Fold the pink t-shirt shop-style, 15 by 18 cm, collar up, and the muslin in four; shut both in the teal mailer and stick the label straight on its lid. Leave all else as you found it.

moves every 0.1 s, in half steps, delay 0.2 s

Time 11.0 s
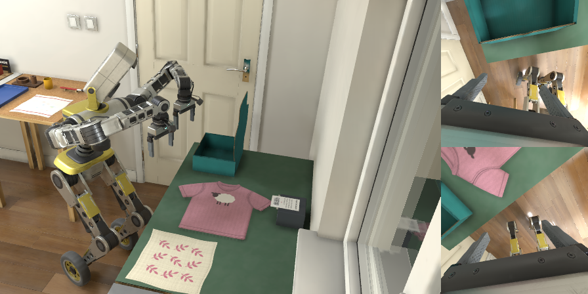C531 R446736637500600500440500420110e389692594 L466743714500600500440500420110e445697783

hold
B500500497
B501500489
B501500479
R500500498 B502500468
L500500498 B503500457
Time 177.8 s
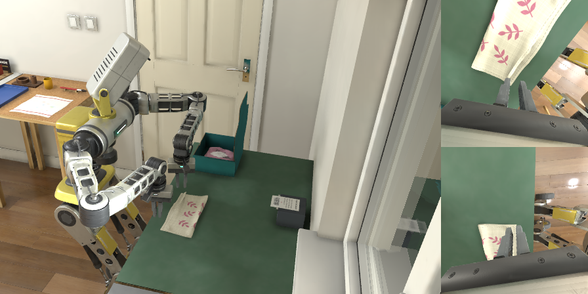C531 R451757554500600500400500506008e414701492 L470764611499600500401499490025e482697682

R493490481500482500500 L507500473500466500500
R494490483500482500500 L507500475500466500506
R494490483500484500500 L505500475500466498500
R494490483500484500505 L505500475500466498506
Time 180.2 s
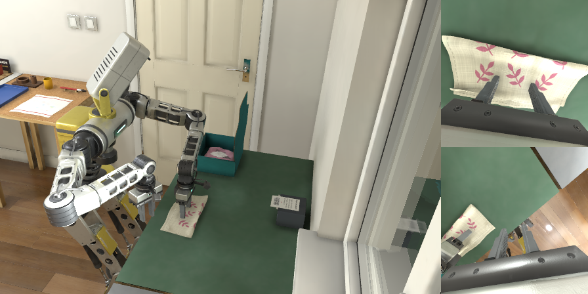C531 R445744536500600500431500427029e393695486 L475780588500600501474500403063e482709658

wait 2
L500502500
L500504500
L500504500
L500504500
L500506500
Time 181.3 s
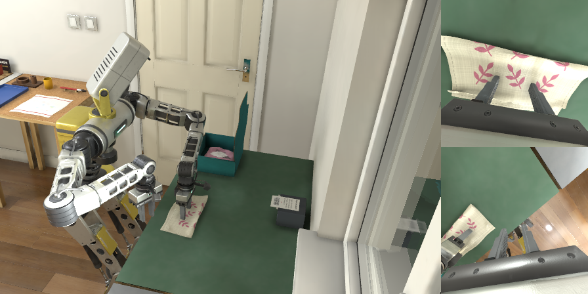C531 R445744536500600500431500427029e393695486 L476781588500600501474500403063e481710658

L500508502500500500495
L498508502500500502503
hold
L498506502500500500497
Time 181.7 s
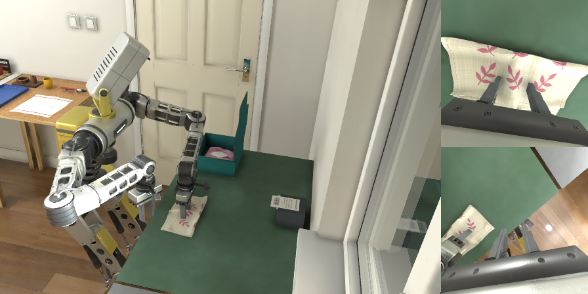C531 R444744536500600500431500427029e393695486 L476781588500600500474500403053e481710658

hold
hold
L500508500
L500508500500500502493
hold
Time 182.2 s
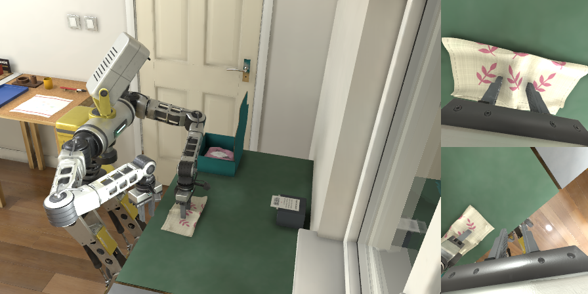C531 R445744536500600500431500427029e393695486 L475781588500600500474500403050e481710658

L498506502
hold
L498506500500500500495
hold
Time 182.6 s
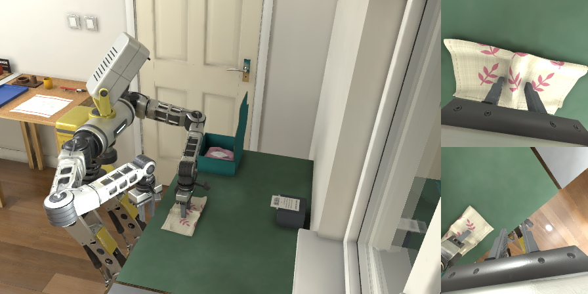C531 R445744536500600500431500427029e393695486 L476781588500600500474500403043e481710658

hold
hold
L500508500500500500493
hold
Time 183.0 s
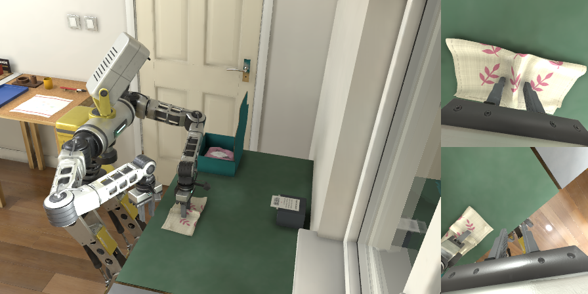C531 R445744536500600500431500427029e393695486 L476781588500600500474500403039e481710658

hold
L498506502
L498506502500500502495
hold
hold
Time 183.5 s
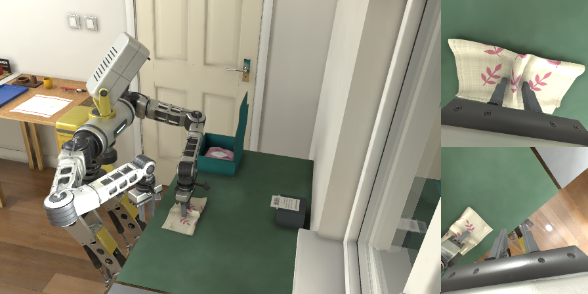C531 R445744536500600500431500427029e393695486 L475781588500600500474500403032e481710658

hold
L500506500500500500494
hold
hold
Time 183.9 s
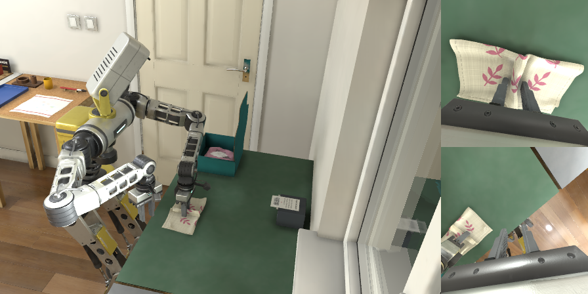C531 R445744536500600500431500427029e393695486 L475781588500600500474500403022e481710658

hold
L500508502500500500494
L500506502
hold
hold
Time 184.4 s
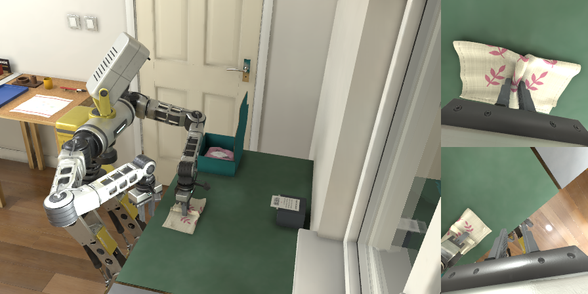C531 R444744536500600500431500427029e393695486 L475781588500600500474500403016e481710658

L500506500500500500494
hold
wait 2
L500506500500500502495
hold
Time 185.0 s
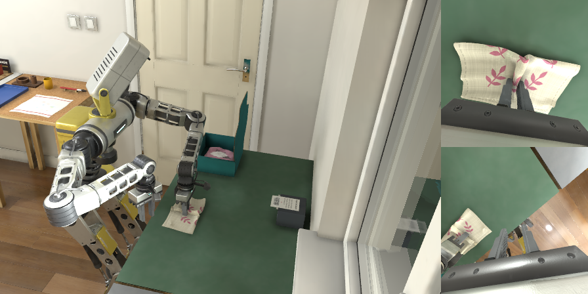C531 R445744536500600500431500427029e393695486 L476781588500600500474500403012e481710658

L498506500500500500504
hold
L498506500500500500495
hold
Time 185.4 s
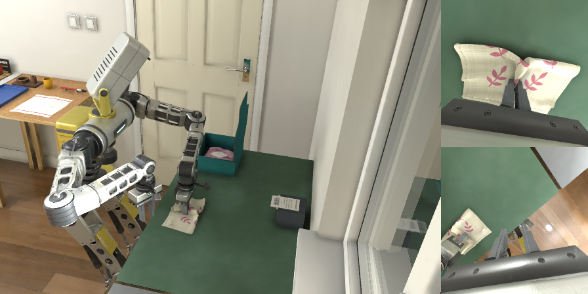C531 R445744536500600500431500427029e393695486 L476781588500600500474500403006e481710658

hold
L498508500
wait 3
L498506500
hold
hold
L500496500
L500490500
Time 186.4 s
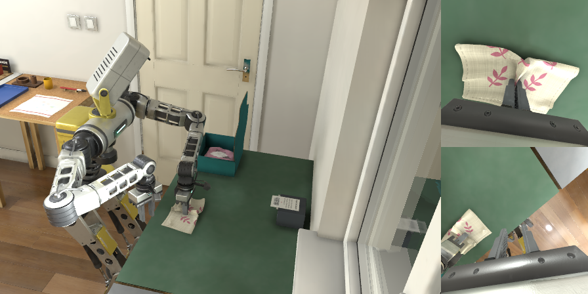C531 R445744536500600500431500427029e393695486 L476781588500600500474500403003e481710658

L500476500
L498464500
L500456500
L500452500
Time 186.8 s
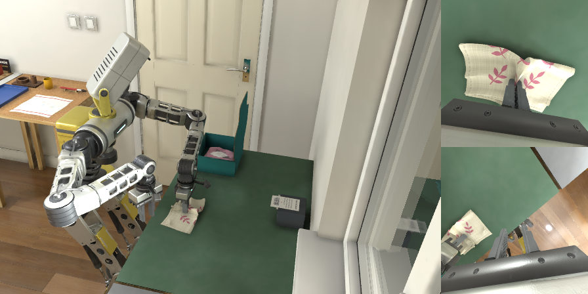C531 R445744536500600500431500427029e393695486 L475778588500600500474500403003e482709659

L500448500502500500500
L500446500
L500446500
L502444502
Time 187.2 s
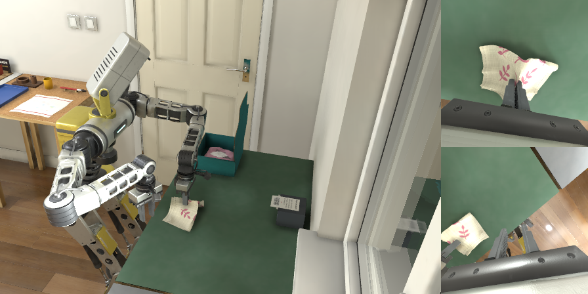C531 R445744536500600500431500427029e393695486 L475767588500600500474500403003e482704659

L505444505e503464506
L505446507
L505456509
L505466509
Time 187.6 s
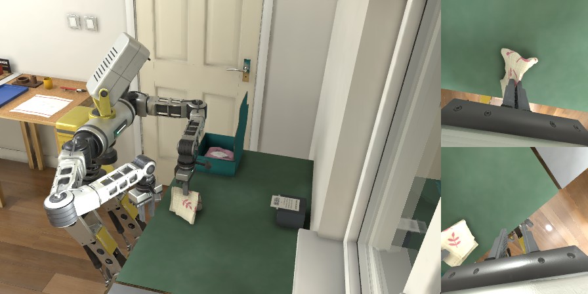C531 R445744536500600500431500427029e393696486 L476755589500600500474500403003e483697660

L508472513
L511476519
L511480525
L512480529
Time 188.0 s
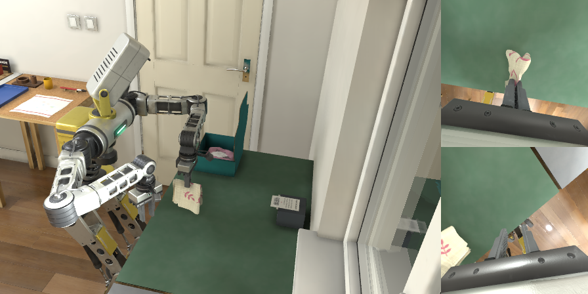C531 R445744536500600500431500427029e393696486 L477748591500600500474500403003e483693663

L513480535500498500500
L515482538
L516484544
L518486548
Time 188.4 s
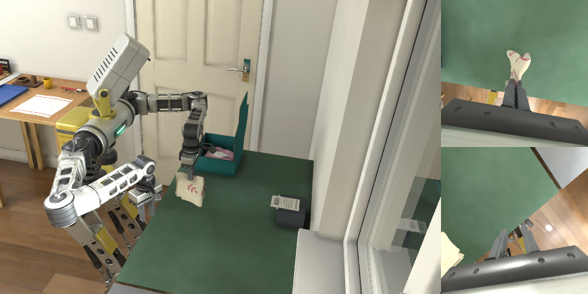C531 R445744536500600500431500427029e393696486 L480743598500600500475500403003e483691669

L519488554
L522490558500498500500e491494552
L522490562e487492556
L523492564e484494561
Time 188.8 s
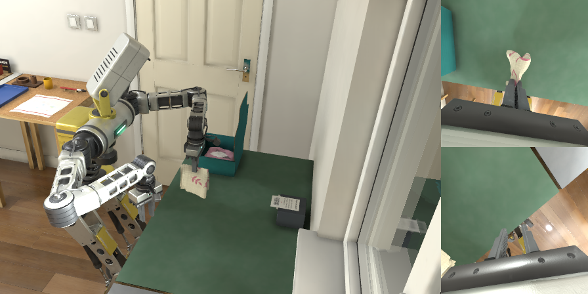C531 R445744536500600500431500427029e393696486 L484740609500600500475500403003e482690679

L522496560
L519496554
L516498542
L510500531502498500500
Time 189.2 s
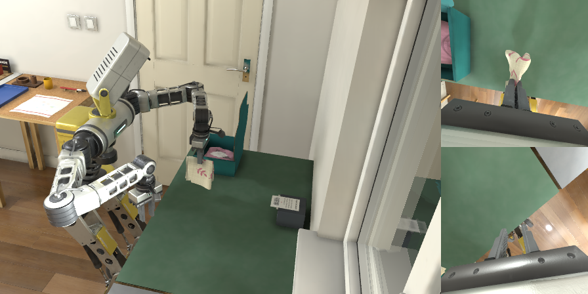C531 R445744536500600500431500427029e393695486 L489739622500600500476500403003e479689692

L506500515
hold
L500500500
hold
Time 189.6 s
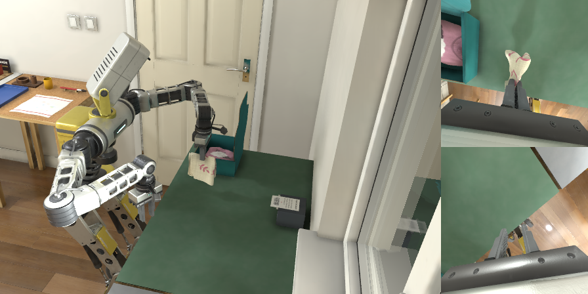C531 R445744536500600500431500427029e393695486 L491739627500600501477501403003e477690698

hold
hold
hold
hold
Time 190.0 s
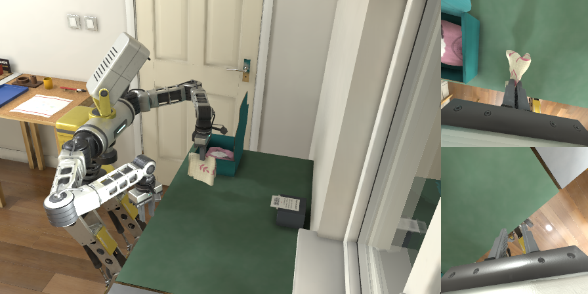C531 R445744536500600500431500427029e393695486 L491739627500600501477501403003e477690698

hold
hold
L505502505
L508506513
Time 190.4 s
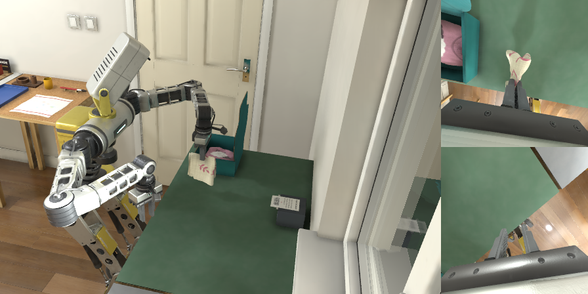C531 R445744536500600500431500427029e393695486 L491739627500600501477501403003e477690698

L511510523
L516512530
L519514536
L519514540498500500500
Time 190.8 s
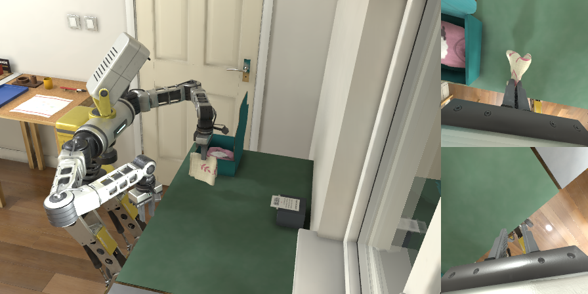C531 R445744536500600500431500427029e393695486 L493740631500600501476501403003e476691700

L520516542
L520514544
L520514544
L518514544
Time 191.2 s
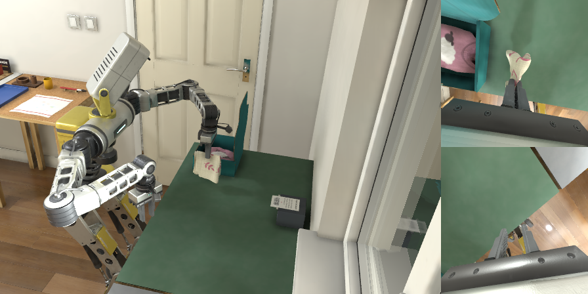C531 R445744536500600500431500427029e393695486 L497743640500600500476499403003e472693706

L516514544
L514514545
L514512545496500501500e476502529
L514512545492500501500e472500532
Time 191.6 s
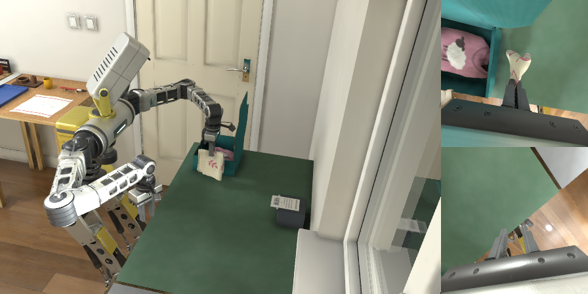C531 R445744536500600500431500427029e393695486 L501746649500600500476499403003e468695713

L512510545490500501500
L512512545492500503500
L512510545492500503500
L512510543492500501500
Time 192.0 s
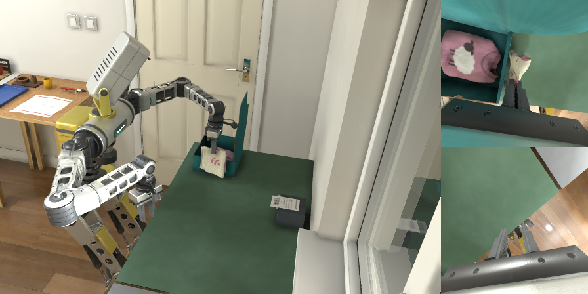C531 R445744536500600500431500427029e393695486 L504749659499600494476494403003e463695719

L510512543490500501500
L510514543488500504500
L512514543488500504500
L510516543488500504500
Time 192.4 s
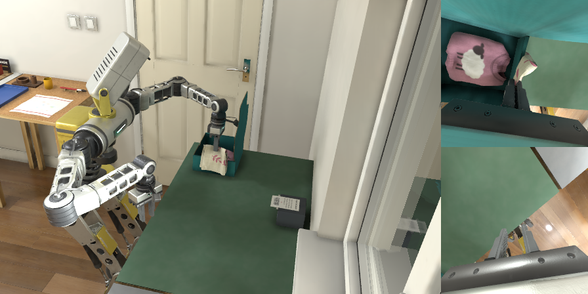C531 R445744536500600500431500427029e393695486 L506751668497599487476487404003e457697725

L510516543488500502500
L509518541490500501500
L511520541490500501500
L509522541490500503500
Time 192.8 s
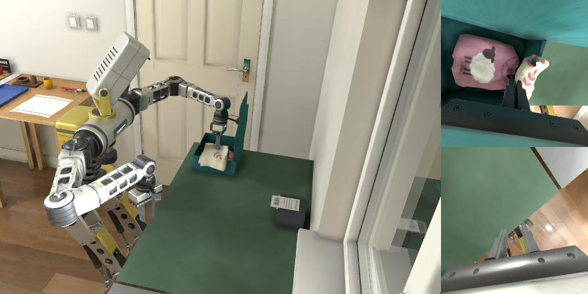C531 R445744536500600500431500427029e393695486 L508755677495598479477478405003e452698729

L509524539490498503500
L509526537490500501500
L509528537490500501500
L509528537492500503500
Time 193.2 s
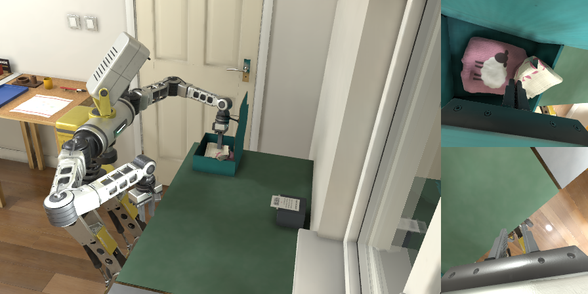C531 R445744536500600500431500427029e393695486 L511760686493596472478471407003e449699730

L509530537492500503500
L507530535494500501500
L506528531496500501500
L505526526496500501500
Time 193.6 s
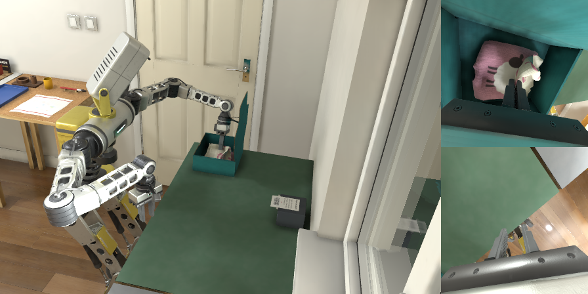C531 R445744536500600500431500427029e393695486 L513766694491593466478464409003e449701730

L507520519
L504514514
hold
L500502502
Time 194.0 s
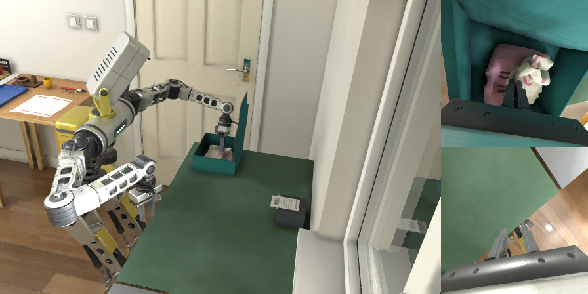C531 R445744536500600500431500427029e393695486 L514771699491593463478462410003e449703730

hold
hold
hold
L501502504
L501504508502498500500
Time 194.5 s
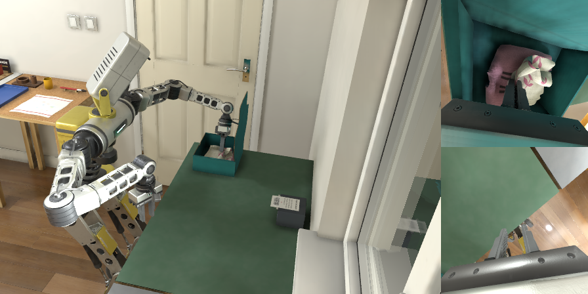C531 R445744536500600500431500427029e393695486 L514772700491593464478463410003e449703730

L504504512504498499500
L504502512506500499500
hold
hold
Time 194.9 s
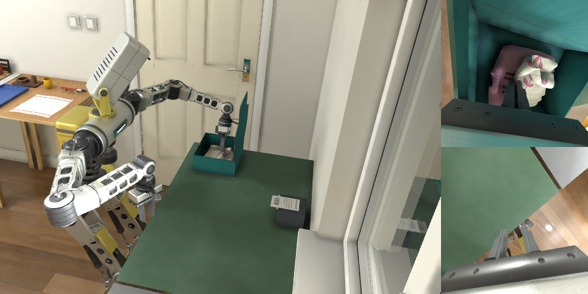C531 R445744536500600500431500427029e393695486 L514772701492593465478464409003e450703730

hold
L501502504500500500510
L501504510500500500521
L502504512
L501502510
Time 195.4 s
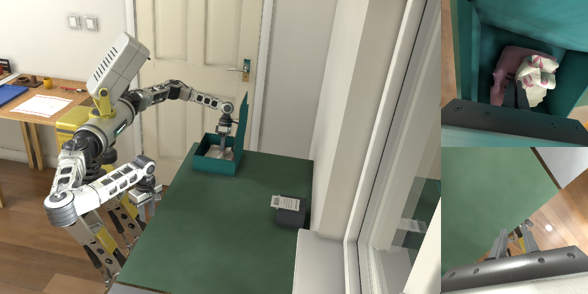C531 R445744536500600500431500427029e393695486 L515772702492594467478466409011e450703730

L501500506
hold
hold
L500500502
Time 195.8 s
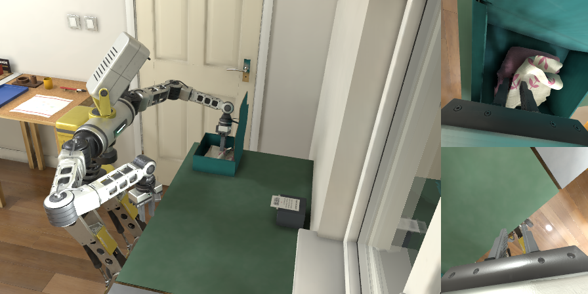C531 R445744536500600500431500427029e393695486 L515773704492594467478466409024e450703729

L501498506504500497500
L504492512508500497500
L504484516512500496500
L504476518518500496500
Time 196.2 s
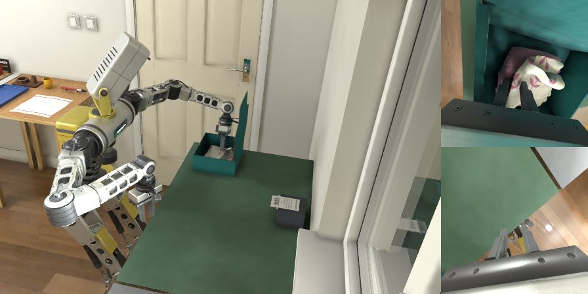C531 R445744536500600500431500427029e393695486 L515773705493595468478467408024e450703730

L504462518522500495500
L504452516524500495500e493478507
L499450510520504495500e491476507
L495452505516510496497
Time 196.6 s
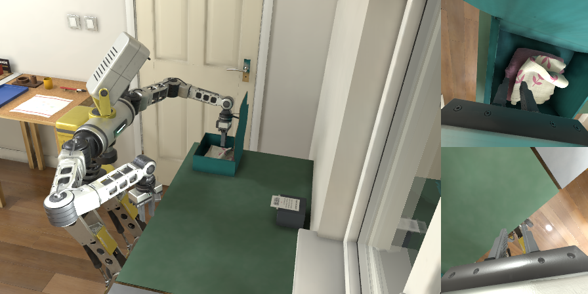C531 R445744536500600500431500427029e393695486 L516766709496598481477481405024e448701731

L488454504514514496500
L482454502512516496500
L478458499510516497500
L477466497510512497500
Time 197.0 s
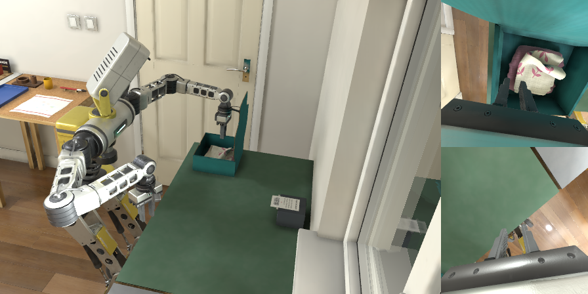C531 R445744536500600500431500427029e393695486 L514756710499600493469493405021e446697732

L481474496508508499500
L486482498504506499500
L494492499502504500500
hold
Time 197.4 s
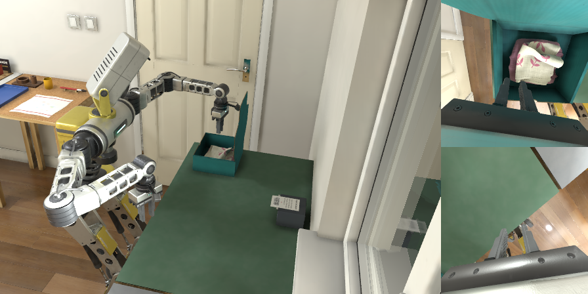C531 R445744536500600500431500427029e393695486 L510749710500600500461500408021e442696734

L500500498
hold
L500500498500500500497
L496502488498498498500
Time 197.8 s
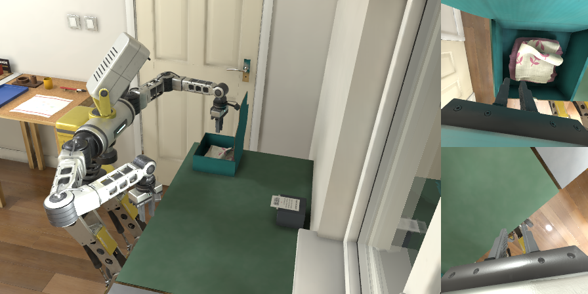C531 R445744536500600500431500427029e393695486 L509748709500600500460500408021e442696735

L491502475497496496495
L483504460497492492500
L479510448496488488495
L480518440496486486500
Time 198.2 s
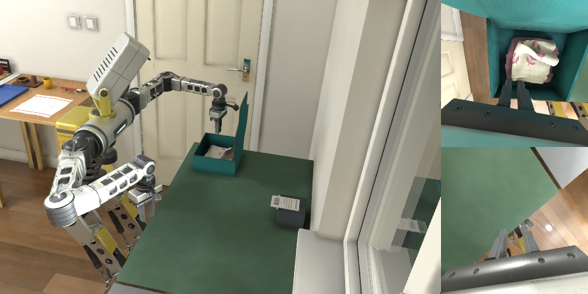C531 R445744536500600500431500427029e393695486 L508748706502600499462500407013e441696735

L482524438494486487495
L484530444494486487500
L489536449494488487500
L494548454494492487500
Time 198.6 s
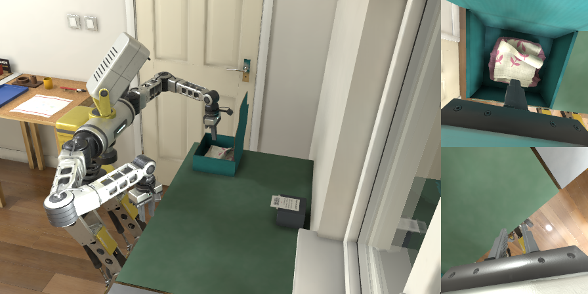C531 R445744536500600500431500427029e393695486 L504752693513599497472500404000e438696736

L499558460496498486500
L504558471496500488500
L508552481497500492500
L509540489
